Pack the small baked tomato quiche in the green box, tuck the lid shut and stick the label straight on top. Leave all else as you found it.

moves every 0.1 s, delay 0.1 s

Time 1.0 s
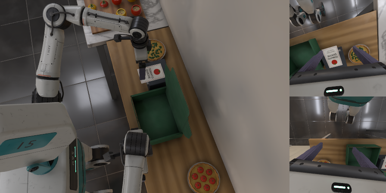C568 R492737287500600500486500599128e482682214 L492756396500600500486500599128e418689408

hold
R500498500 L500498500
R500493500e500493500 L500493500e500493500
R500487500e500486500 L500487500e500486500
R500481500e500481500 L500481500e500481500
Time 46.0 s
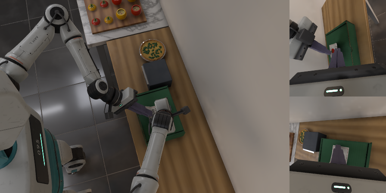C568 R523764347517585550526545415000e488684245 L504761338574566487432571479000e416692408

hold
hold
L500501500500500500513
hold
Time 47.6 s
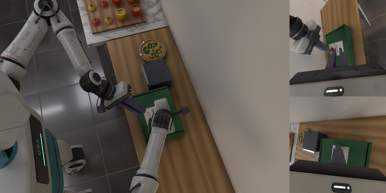C568 R523763347517585550526545415000e488683245 L495753340567573483426563477015e410684410

R481499494 L489490541494503507534
R483502495 L489490543493503507500
R488505496 L490490543492503507519
R495509498 L490490542493503507500
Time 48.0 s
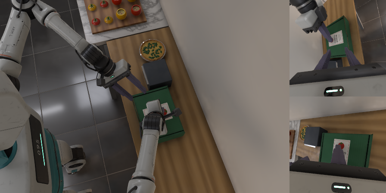C568 R515762344517585550526545415000e488678242 L491748358559576473419553474070e391682415

R499509500 L490490538494503506512
L491493531495503506500
L495496520496502504500
L498499508498501502500
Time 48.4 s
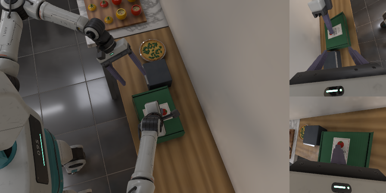C568 R515764344517584551527545415000e488678242 L487744374551578464414543473090e380685417

L500500502
hold
R499501500
R499495500
R493493498
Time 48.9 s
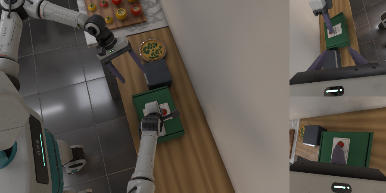C568 R515764344517585551526545415000e488678242 L486744375550578463413542473090e380685417

R485495495
R481499494
R482501495
R487505496e498493500
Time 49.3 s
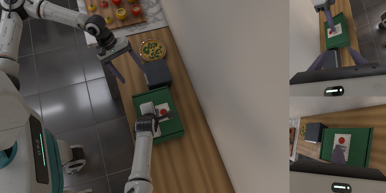C568 R509762342517585550526545415000e488674241 L486744375550578463413542473090e380685417

R494510498e499499502
R498510500e500503503
R499505500e501503501
Re501503500
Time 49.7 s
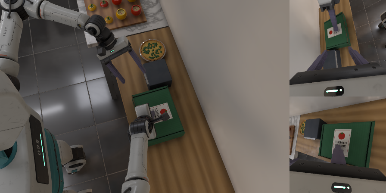C568 R506764341517584551526546415000e487672241 L486744375550578463413542473090e380685417

hold
hold
R499505500
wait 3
L501501501
hold
hold
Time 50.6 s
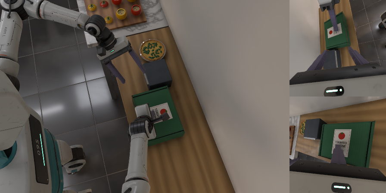C568 R506764341517584551527546415000e487672241 L486744375550578463413542473090e380685417

hold
R499491498
R500478495500499501523
R502468483
R503467469500500500540e497477465
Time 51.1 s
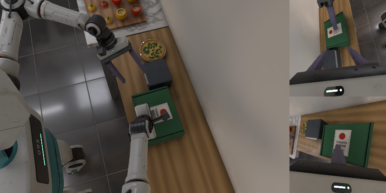C568 R506760340517585551527546415000e487670238 L487744375550578463413542473090e380685417

R504471459500500500540
R504476456499500500540
R504478455499500501540
R504478455500500501540
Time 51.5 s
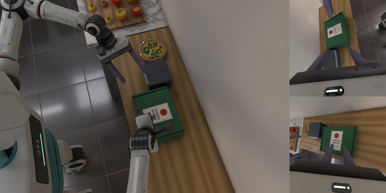C568 R507747324517585551527545415044e486662220 L487744375550578463413542473090e380685417

R504481461500500500526
R503486470
R501493483
hold
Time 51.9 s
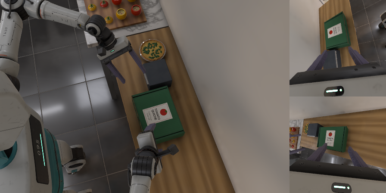C568 R509739307517584551527546415090e482661202 L487744375550578463413542473090e380685417

R501500500
hold
hold
hold
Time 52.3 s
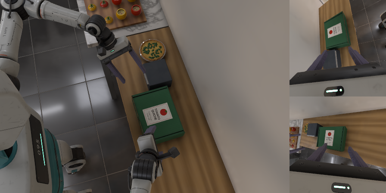C568 R509738306517585550526545415090e481661201 L487744375550578463413542473090e380685417

hold
hold
hold
hold
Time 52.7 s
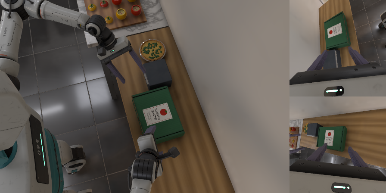C568 R509738306517585550526545415090e481661201 L487744375550578463413542473090e380685417

hold
hold
hold
hold
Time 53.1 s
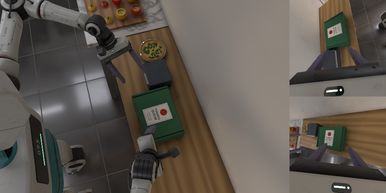C568 R509738306517585550526545415090e481661201 L487744375550578463413542473090e380685417

done
